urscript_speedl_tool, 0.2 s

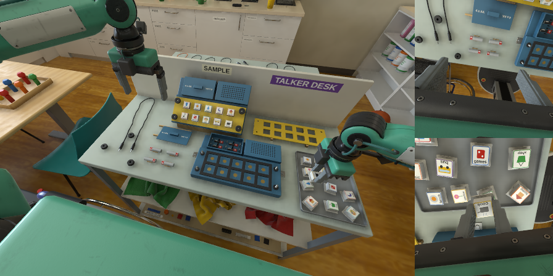R 358 495 265, 0 100 -1, -15 -1 -99, 27. L -184 292 428, 0 100 0, 97 0 -26, 110. Base. Camera 569, 0 76 65, 100 0 0

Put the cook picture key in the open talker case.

speedl(in_tool([-0.137, 0.029, 0.004, 0.00, 0.00, 1.39]), a=5) # right
rq_move(208) # right
speedl(in_tool([0.000, 0.000, 0.000, 0.00, 0.00, 0.00]), a=5) # left
rq_move(0) # left
set_base([0.000, 0.000, 0.00])
